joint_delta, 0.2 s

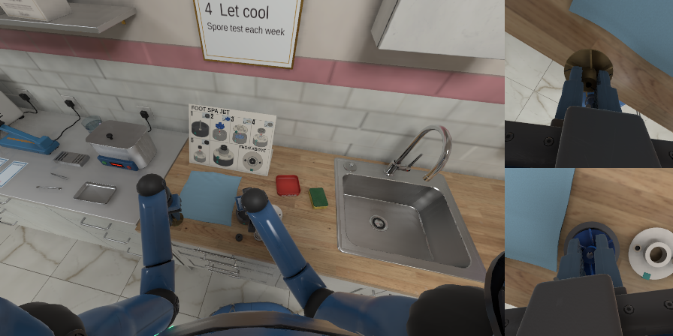R joints -31 5 108 -9 -84 17, 509 5 122, 49 11 -87, 22 -98 0, 17. L joints 10 6 109 0 -113 0, 461 285 106, 4 1 -100, 18 -98 0, 17. Torso joints 830. Base. Camera 106 -2 840, 62 -2 -78, -4 -100 0

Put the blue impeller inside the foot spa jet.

R495497487501517499483 L500500500500500500483 B500500500
